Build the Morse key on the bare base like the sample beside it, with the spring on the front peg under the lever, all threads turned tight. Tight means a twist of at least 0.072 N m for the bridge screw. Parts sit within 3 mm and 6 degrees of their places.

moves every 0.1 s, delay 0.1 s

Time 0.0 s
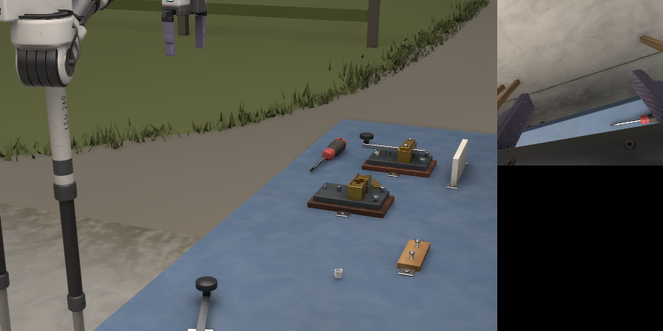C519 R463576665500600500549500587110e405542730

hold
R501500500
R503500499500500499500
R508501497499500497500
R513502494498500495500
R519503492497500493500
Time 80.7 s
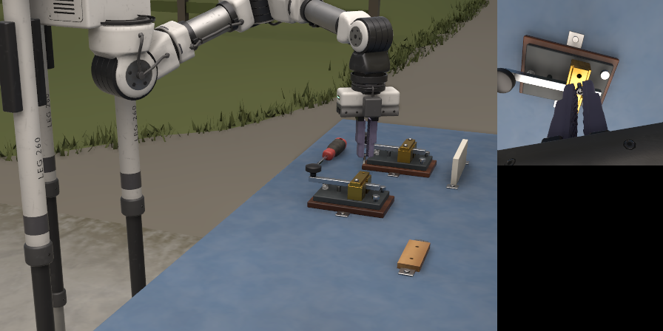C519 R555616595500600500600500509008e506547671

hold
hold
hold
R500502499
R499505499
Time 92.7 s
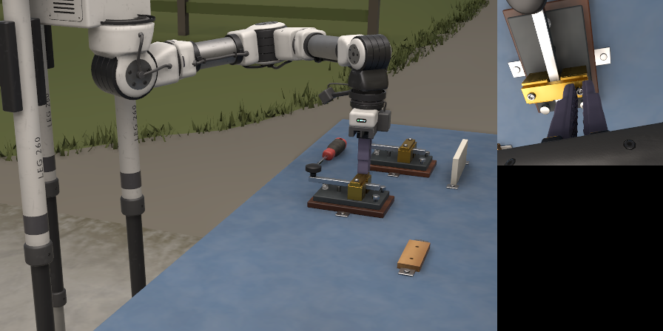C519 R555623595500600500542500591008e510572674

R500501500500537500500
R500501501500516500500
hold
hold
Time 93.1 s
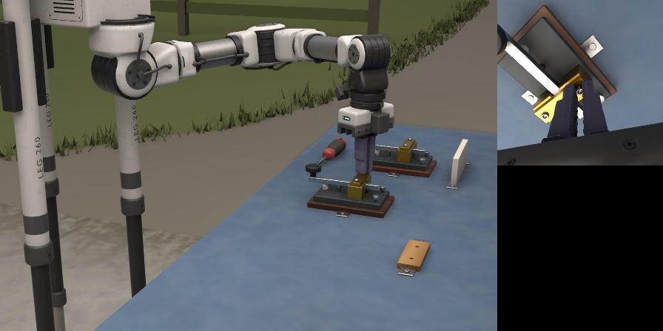C519 R555623595500600500577500564008e510573674

R500501501501499500510
R500501500501499500506
hold
hold
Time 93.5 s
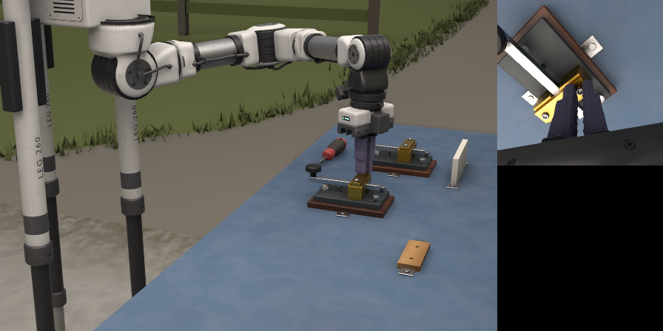C519 R555623595500600500577500564008e510573674

hold
hold
R500499500500496500500
R500499500500475500500
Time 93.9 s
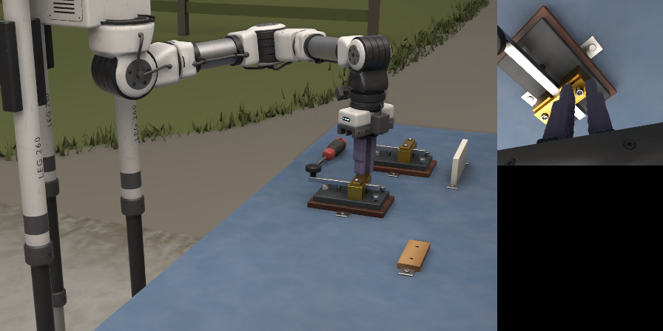C519 R555624595500600500577500564014e510573674

R500499500500453500500
R500500500499440500500e500500500
R500500500499438500500
R500500500500437500500
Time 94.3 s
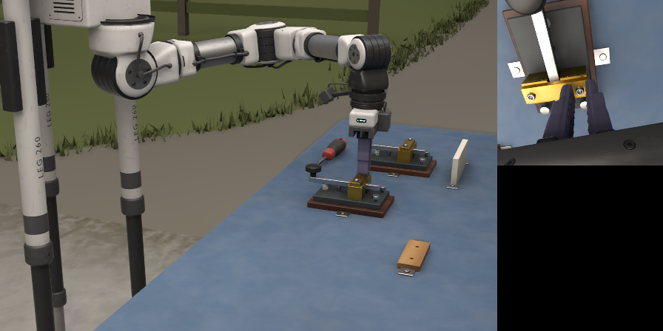C519 R555623595500600500521500598014e510572674

R500500500500437500500
R500500500500437499500
R500500500500437499500
R500500500500437500500
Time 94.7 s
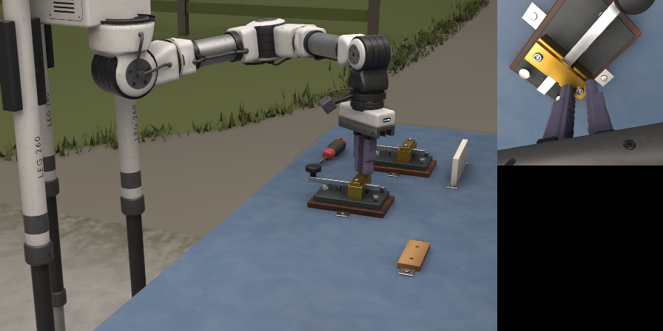C519 R555623595500600500438500578014e510570674

R500500500499437500500
R500500500499437500500
R500500500500437500500
R500500500500437500500
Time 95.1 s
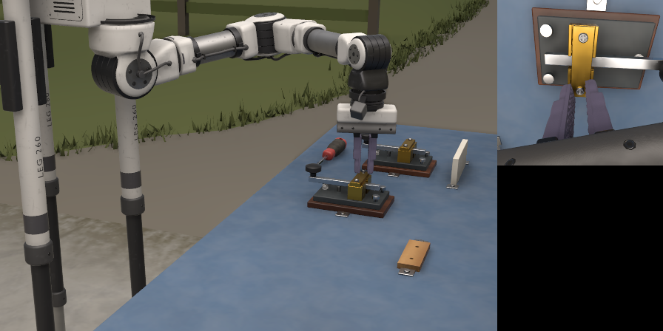C519 R555623595500600500400500501014e510567674

R500500500500438499500
R500499501500438499500
R500499500500437500500e499494499
R500500500499437500500
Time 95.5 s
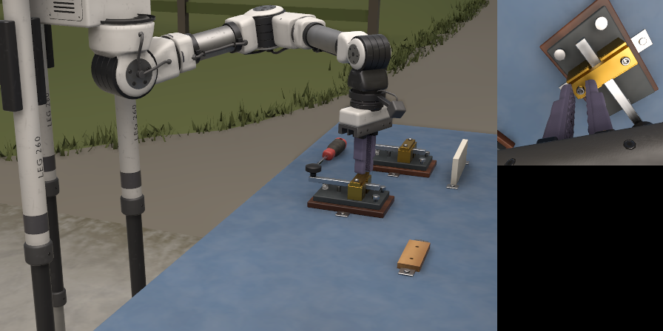C519 R555623595500600500428501431014e509563674

R500500500500437500500
R500499500500437500500
R500500500500437499500
R500500500500437499500
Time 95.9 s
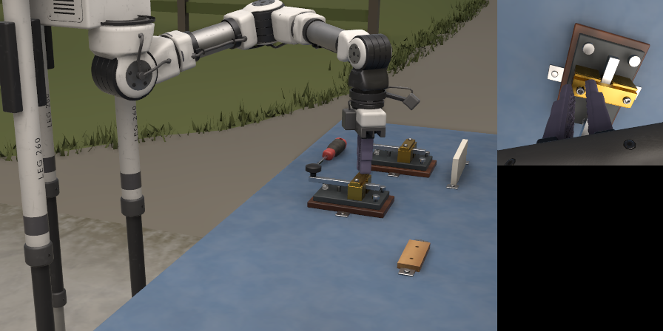C519 R555623595500600500520500402014e509560673

R500500500500437500500
R500500500499437500500
R500500500499437500500e498491499
R500500500500437500500
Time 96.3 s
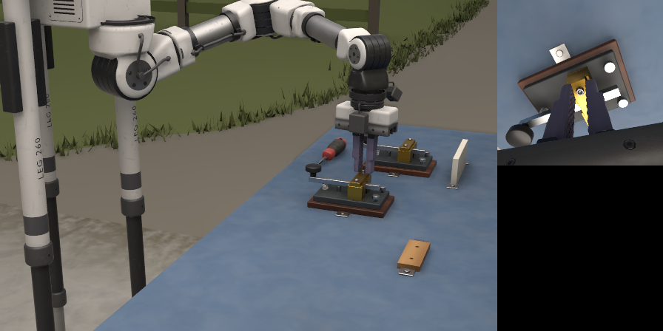C519 R555623595500600500589500454014e508554672

R500500500500441500500
R500500500500462500500
R500500500500485500500
hold
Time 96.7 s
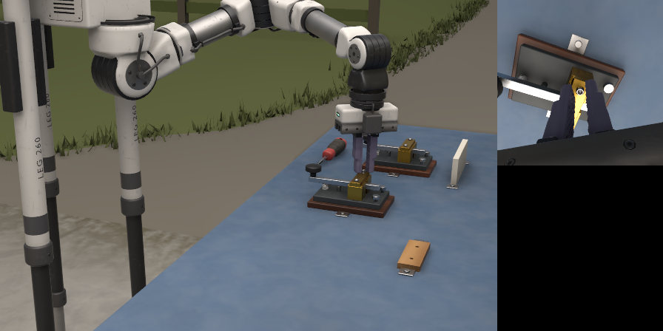C519 R555623596500600500598500519014e507550671

hold
R500499500500500500486
hold
hold
hold
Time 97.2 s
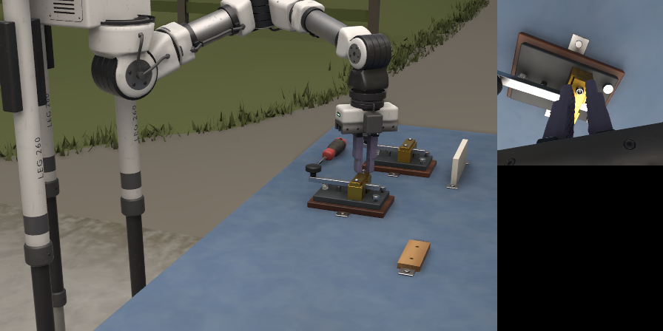C519 R555623595500600500598500520014e507550671

hold
hold
R500500500500504500500
R500501500500525500500
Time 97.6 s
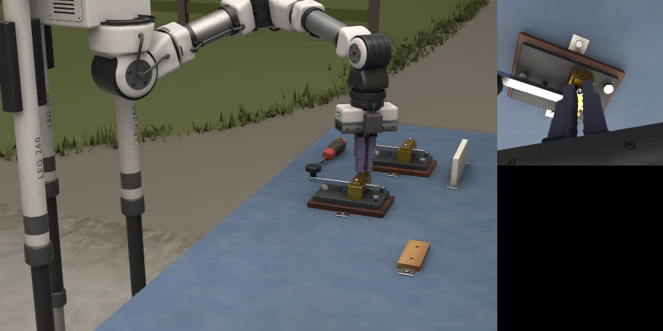C519 R555623595500600500598500520008e507550671

R501501500500548500500
R501501500500560500500
R501501500500562500500
R500501500500563500500e502516504
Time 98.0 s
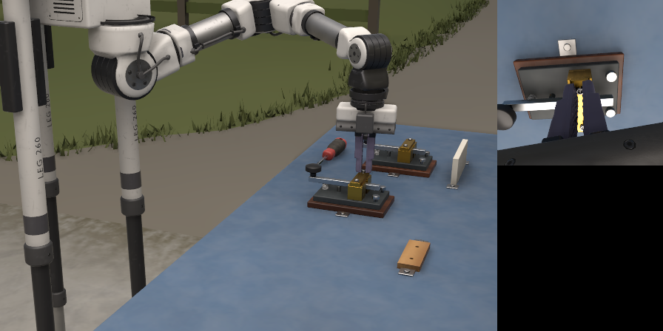C519 R555623595500600500597500476008e508553672

R500501500500563500500
R500501500500563500500
R500501500500563500500
R500501500500563500500
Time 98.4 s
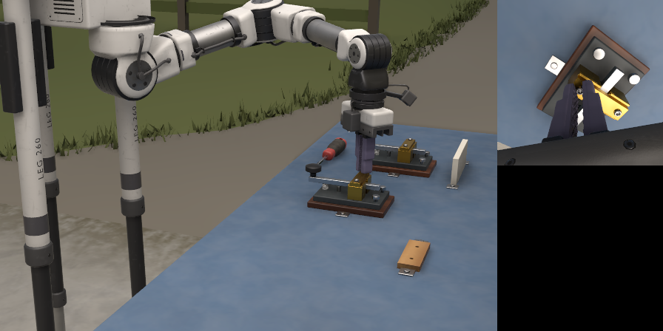C519 R555623595500600500532500405008e508559673

R500501500501563500500
R500501500501563500500
R500501500500563500500
R500501500500563501500
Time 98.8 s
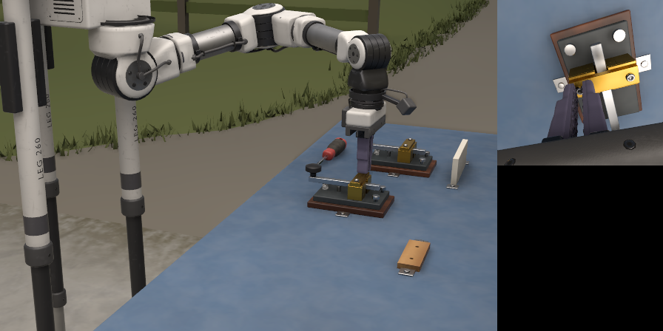C519 R555623595501600500456500410008e509562674

R500501500501562501500
R500501500501562500500
R500501500500563500500e501510501
R500501500500563501500
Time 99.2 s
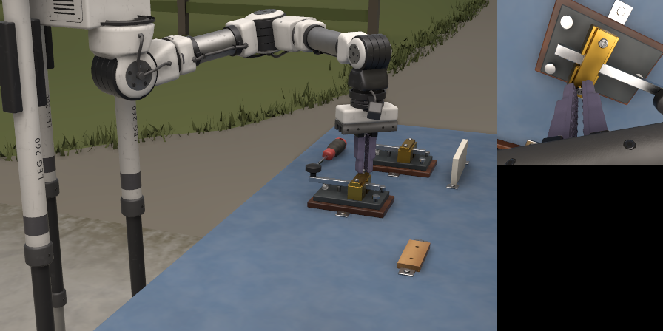C519 R555623595500600500401500488008e510566674

R500501500500563501500
R500501500500563500500
R500501501500563500500
R500501501500563500500
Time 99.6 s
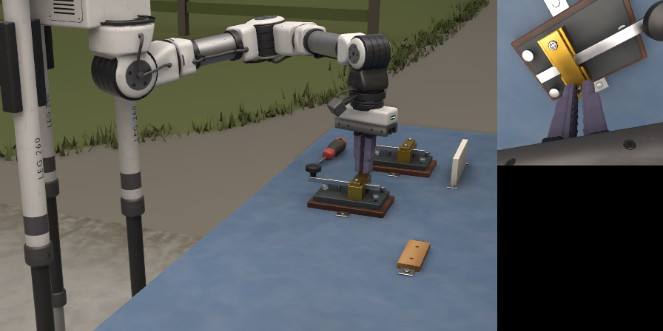C519 R555623595500600500428500570008e510569674

R500501501501563500500
R500501500501563500500
R500501500501563500500
R500501501501563500500e502508498
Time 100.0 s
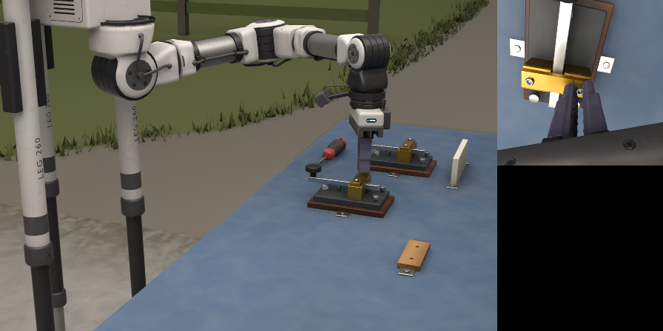C519 R555623595500600500509500600008e510571674

R500501501501559500500
R500501500500538501500
R500501500500516501500
hold
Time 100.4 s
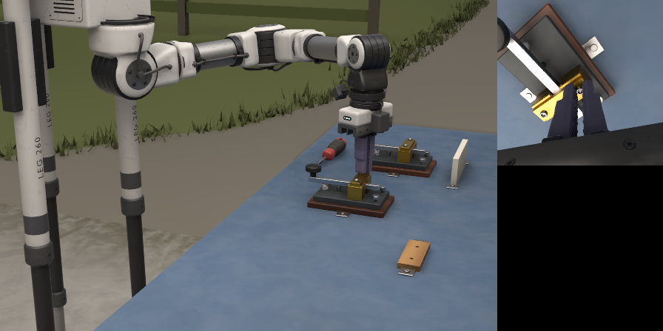C519 R555623595500600500575500566008e510573674

hold
R500501500500499500510
R500501500500499500506
hold
hold
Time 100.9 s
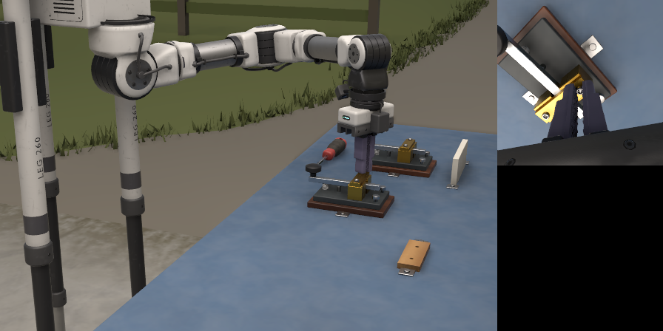C519 R555623595500600500577500563008e510573674

hold
hold
R500500500500496500500
R500499500500476500500
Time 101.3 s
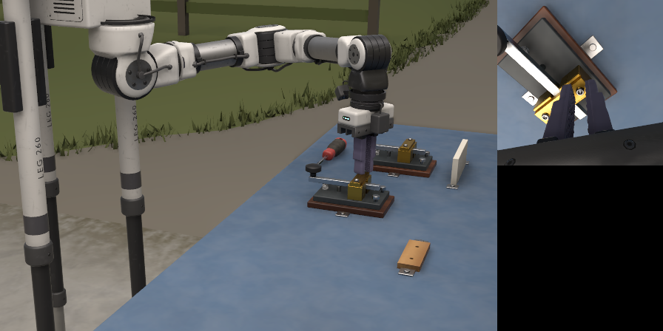C519 R555623595500600500577500564014e510573674

R500499500500453500500
R500499500500440499500
R500499500500438500500
R500500500500437500500
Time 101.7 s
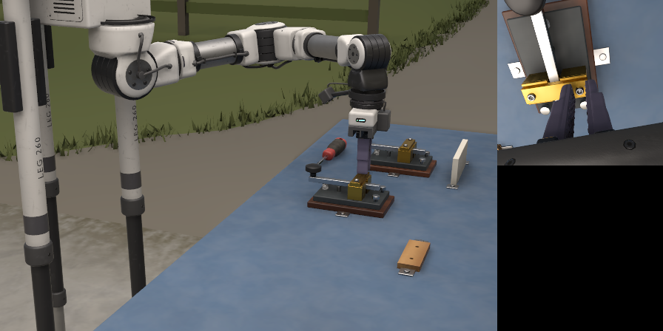C519 R555623595500600500533500594014e510572674

R500500500500437500500
R500500500500437500500
R500500500500437500500
R500500500500437499500e499497501
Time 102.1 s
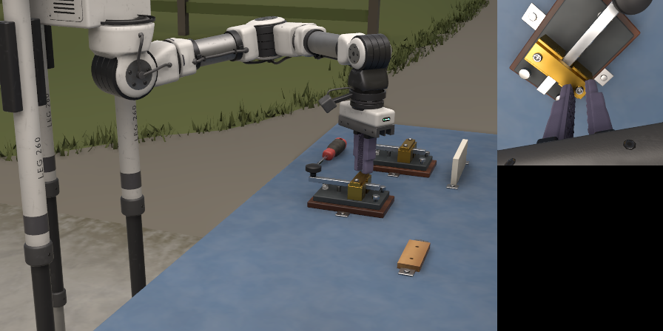C519 R555623596500600500438500579014e510569674

R500500499500437499500
R500500500499437499500
R500500500499437500500
R500500500499437500500
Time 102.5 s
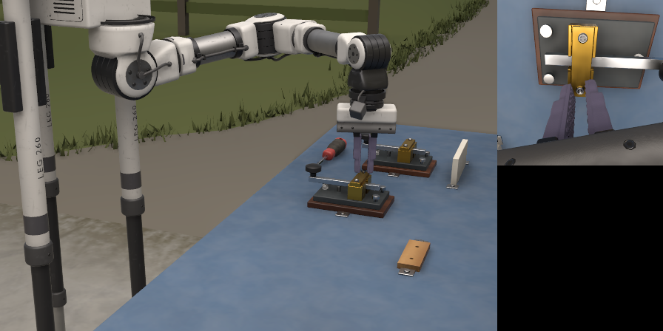C519 R555623595501600500400501501014e510567674

R501500500500437500500
R500500500500437500500
R500500500500437500500
R500500500500437499500
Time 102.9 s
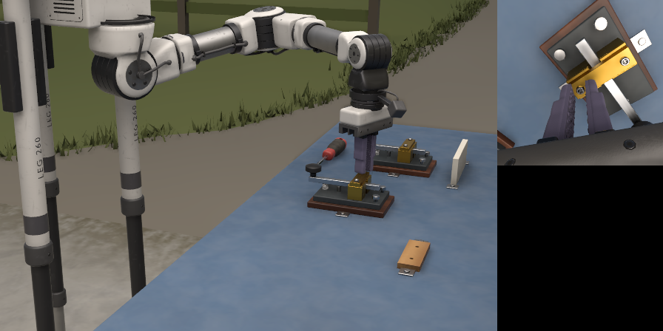C519 R555623595500600500436500423014e509564674

R500499500500437499500
R500500500500437500500
R500500500499437500500e499494499
R500500500500437499500
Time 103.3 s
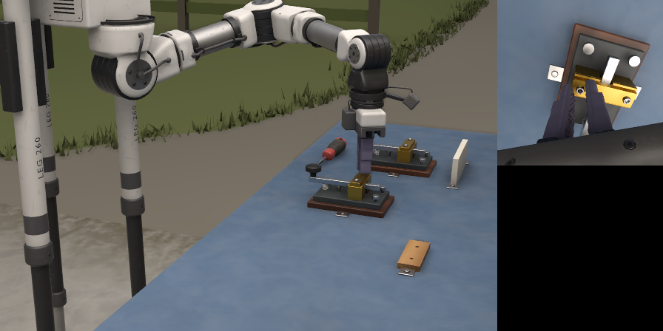C519 R555623595500600500520500402014e509559673

R500500500500437499500
R500500500500437500500
R500500500499437500500
R500500500499437500500
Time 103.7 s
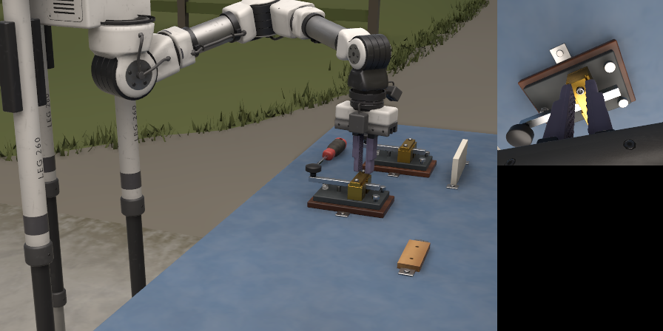C519 R555623595500600500589500454014e508555672

R500500500500441500500
R500499500500462500500
R500500499500485500500
R500500500
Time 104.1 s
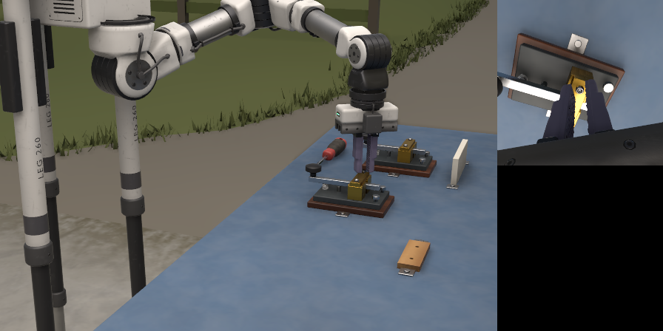C519 R555623595500600500598500519014e507550671

hold
R500500500500500500486
R500500500
hold
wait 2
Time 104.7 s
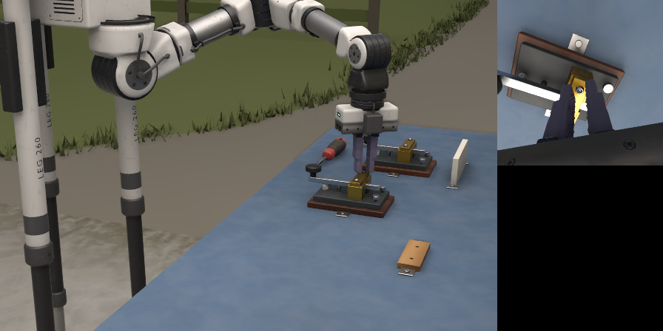C519 R555623595500600500598500520010e507550671

hold
R500500500500504500500
R500500500500525500500
R500500500500548500500e502513504
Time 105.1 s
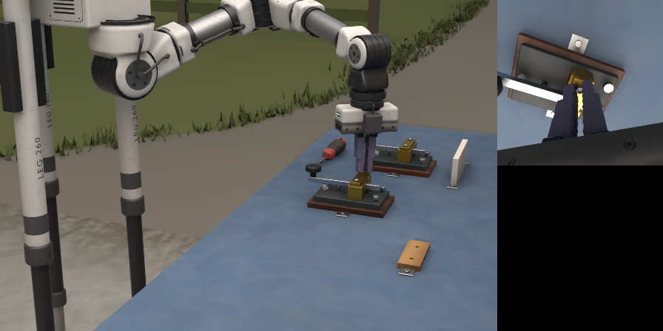C519 R555623595500600500598500518007e507550671

R500500500500560500500
R500500500500562500500
R500500500500563500500
R500500500500563500500
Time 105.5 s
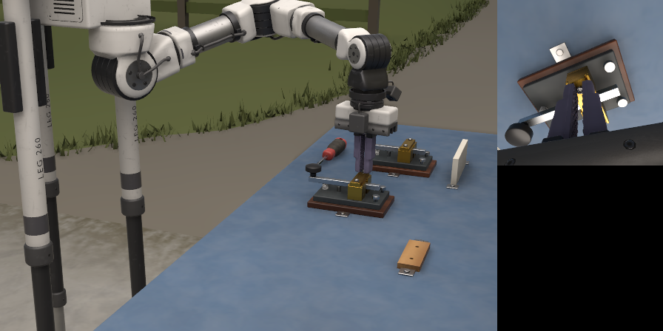C519 R555623595500600500584500445007e508555672

R500500500500563500500
R500500501501563500500
R500500501501563500500e502513502
R500500500501563500500
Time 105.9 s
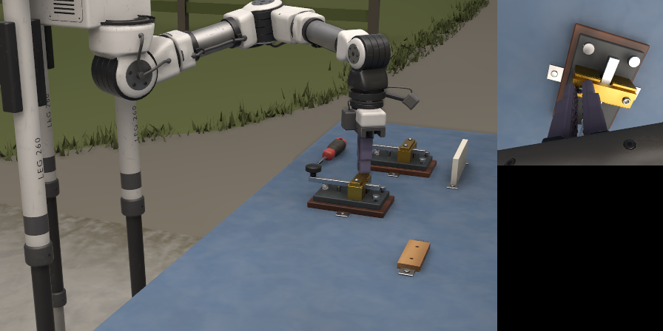C519 R555623595501600500499500400007e508559673

R500500500500563501500
R500500500500563501500
R500500500500562500500
R500500500500562500500
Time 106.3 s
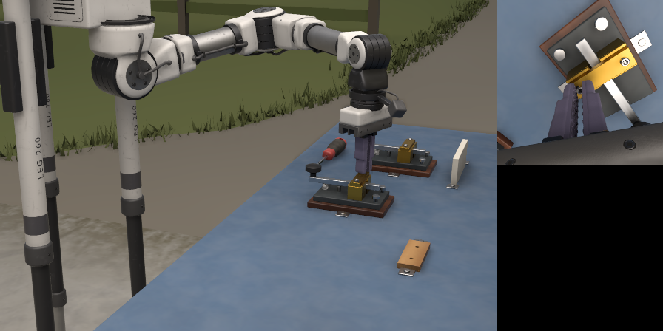C519 R555623595500600500422500438007e509564674

R500500500501563500500
R500500500501563500500
R500500500500563501500
R500500500500563501500
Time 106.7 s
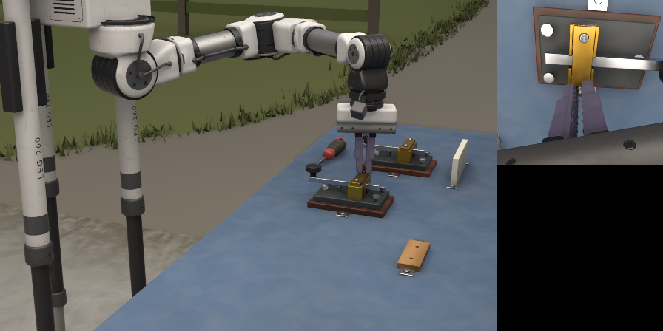C519 R555623595501600500402501521007e510567674

R500500500500563500500
R500500500500563500500e501509500
R500500500501563500500
R500500500501563500500
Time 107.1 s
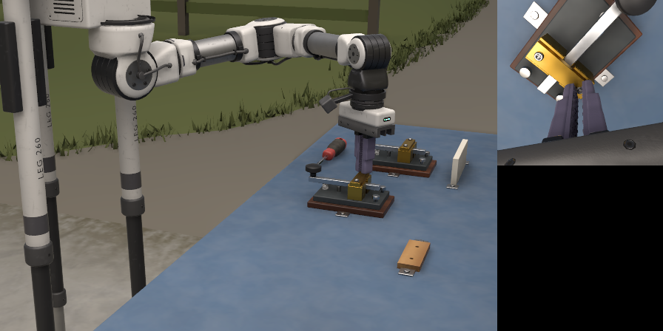C519 R555623595500600500455500589007e510570674

R500500500501563500500
R500500500500563501500
R500500500500563501500
R500501500500559500500
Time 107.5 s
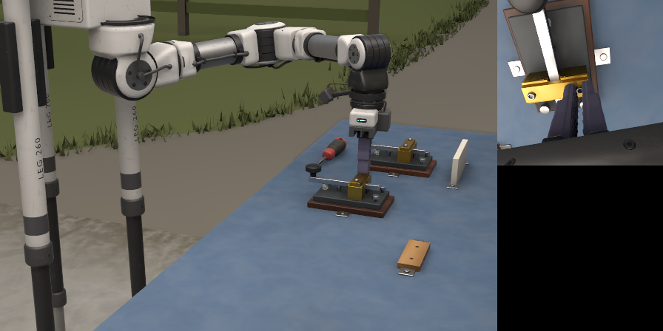C519 R555623595500600500541500591007e510572674

R500500500500538500500
R500500500500516500500
hold
hold
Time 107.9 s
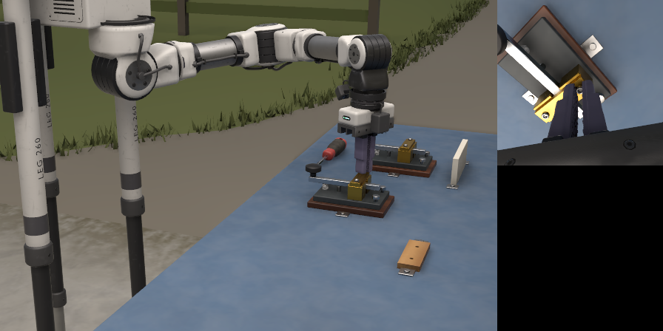C519 R555623595500600500577500564007e510573674

R500500500500499500510
R500500500500499500507
hold
hold
R500500500500496500500
